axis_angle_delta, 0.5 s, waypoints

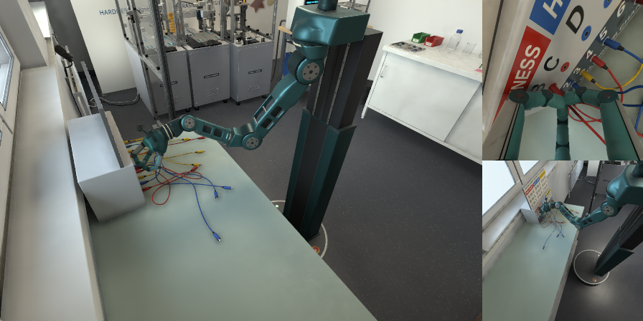R 695 -136 129, 65 3 -76, -76 -3 -65, 1, tips 0 -5 133, 9 5 137, -9 5 137. Base. Camera 753 685 792, -40 -65 -64, -86 50 2

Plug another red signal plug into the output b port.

position: -0.3 0.0 0.0; gripper: 2.3; thumb: 0.0 -1.4 0.4; index: 0.8 0.5 -0.1; middle: -0.8 0.5 -0.1
base: 0.0 0.0 0.0
